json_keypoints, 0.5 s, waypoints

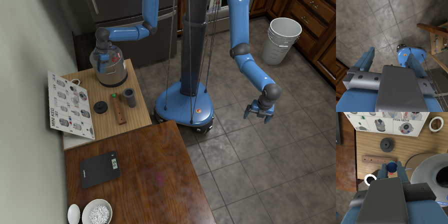R 443 -454 275, 32 -19 -93, -61 -79 -5, 28. L 526 472 264, 0 0 -100, 0 -100 0, 94. Base. Camera 1193 225 1250, -50 -17 -85, -29 96 -3
{"right": {"points": [404.4, -431.3, 386.4, 457.8, -435.0, 276.3, 428.6, -473.4, 274.0]}, "left": {"points": [526.3, 472.0, 384.4, 526.2, 414.9, 264.4, 526.2, 528.9, 264.3]}, "base": [0.0, 0.0, 0.000]}

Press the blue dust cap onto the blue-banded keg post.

{"right": {"points": [215.2, -480.6, 416.2, 260.5, -486.9, 304.8, 252.7, -505.5, 304.5]}, "left": {"points": [526.1, 472.0, 384.7, 526.1, 414.9, 264.7, 526.1, 528.9, 264.6]}, "base": [-0.1, 0.0, 0.000]}
